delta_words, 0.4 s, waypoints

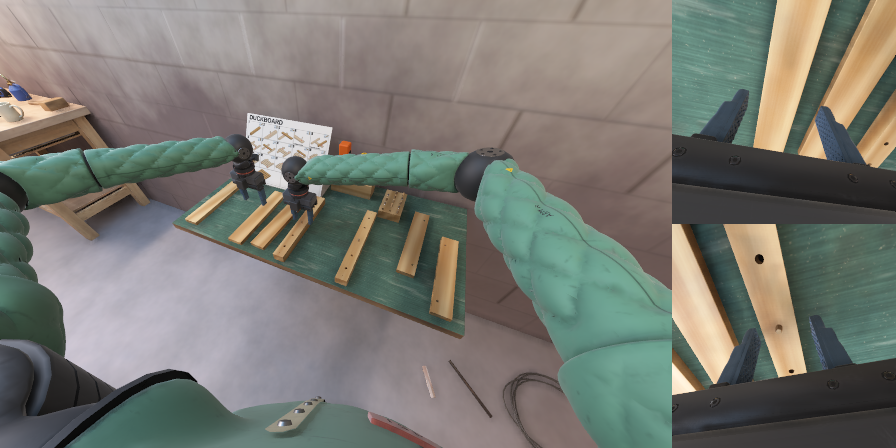R -123 595 605, 0 100 -1, 92 -1 -39, 54. L -312 556 671, 0 100 0, 92 0 -39, 73. Base. Head 11 45. Camera 648, 0 72 70, 100 0 0

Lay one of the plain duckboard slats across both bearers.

R right 151 up 23 away 21 tipaway 0 close 35 L right 1 B500500500 E500500
